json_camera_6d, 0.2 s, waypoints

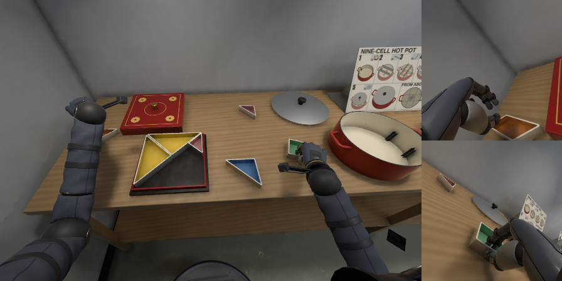R 344 63 661, 15 26 95, 28 -93 22, 1, tips 15 39 124, 24 55 125, 6 55 126, -10 40 65, -22 39 59. L -455 -91 655, -34 35 87, 64 77 -6, 13, tips 15 -33 124, 24 -61 126, 7 -61 126, -10 -40 66, -21 -40 59. Base. Camera 559, 0 -67 -74
{"right": {"position": [0.344, 0.063, 0.661], "rotation": [-0.948, -0.238, 0.211, 0.283, -0.934, 0.216], "gripper": 0.001, "thumb": [0.015, 0.039, 0.124], "index": [0.024, 0.055, 0.125], "middle": [0.006, 0.055, 0.126], "ring": [-0.010, 0.040, 0.065], "little": [-0.022, 0.039, 0.059]}, "left": {"position": [-0.455, -0.091, 0.655], "rotation": [0.692, -0.532, 0.488, 0.636, 0.769, -0.063], "gripper": 0.013, "thumb": [0.015, -0.033, 0.124], "index": [0.024, -0.061, 0.126], "middle": [0.007, -0.061, 0.126], "ring": [-0.010, -0.040, 0.066], "little": [-0.021, -0.040, 0.059]}, "base": [0.000, 0.000, 0.000]}

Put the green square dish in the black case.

{"right": {"position": [0.344, 0.063, 0.661], "rotation": [-0.948, -0.238, 0.211, 0.283, -0.935, 0.215], "gripper": 0.000, "thumb": [0.017, 0.053, 0.119], "index": [0.022, 0.049, 0.123], "middle": [0.006, 0.047, 0.122], "ring": [-0.010, 0.040, 0.063], "little": [-0.020, 0.039, 0.057]}, "left": {"position": [-0.455, -0.091, 0.655], "rotation": [0.692, -0.532, 0.488, 0.636, 0.769, -0.063], "gripper": 0.014, "thumb": [0.015, -0.033, 0.124], "index": [0.024, -0.061, 0.125], "middle": [0.007, -0.061, 0.126], "ring": [-0.010, -0.040, 0.066], "little": [-0.021, -0.040, 0.059]}, "base": [0.000, 0.000, 0.000]}
